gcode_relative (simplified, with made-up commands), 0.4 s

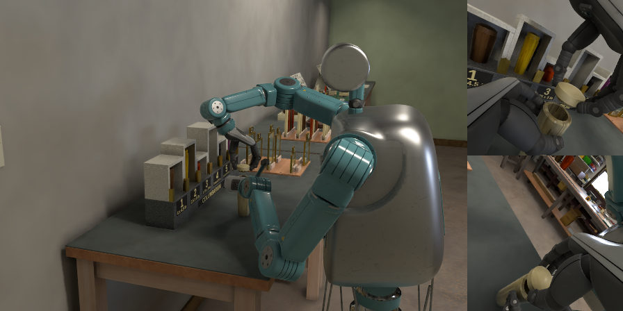R 468 -203 171, 1 0 -100, -91 -41 -1, 36, tips 15 21 124, 21 72 125, 4 72 125. L 465 -195 106, -1 -93 -37, -100 1 0, 39, tips 15 -18 124, 21 -72 126, 4 -73 126. Base. Camera -9 1319 612, 31 -92 -25, -95 -32 1

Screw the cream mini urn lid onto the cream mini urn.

T1 G91 G1 X0.1 Y0.5 Z-7.1 A-0.1 B0.1 C0.3 S21.7
T2 G91 G1 X1.2 Y-1.3 Z-6.8 A-0.1 B0.0 C0.4 S24.7
